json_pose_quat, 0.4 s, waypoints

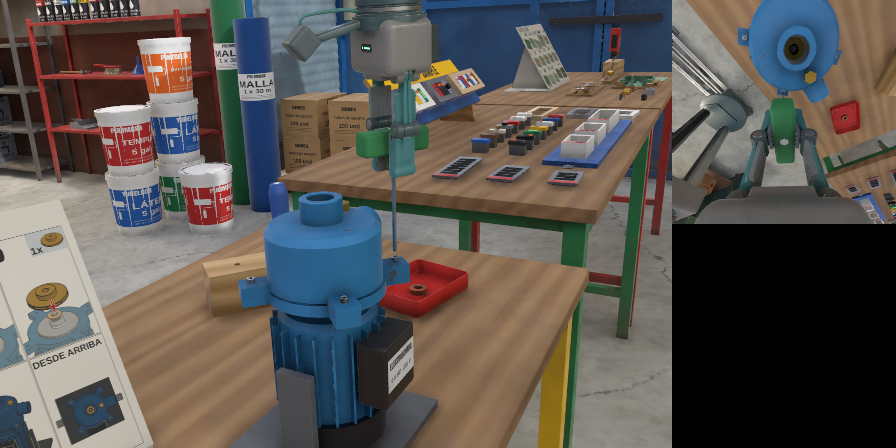R 765 113 312, 1 -3 -100, 85 -52 2, 20. Base. Camera 490 680 451, 50 -81 -31, -86 -51 -5
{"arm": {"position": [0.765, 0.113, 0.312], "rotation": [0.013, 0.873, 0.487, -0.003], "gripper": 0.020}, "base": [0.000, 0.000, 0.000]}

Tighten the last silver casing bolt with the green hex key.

{"arm": {"rotation": [0.013, 0.493, 0.870, 0.004], "gripper": 0.012}}
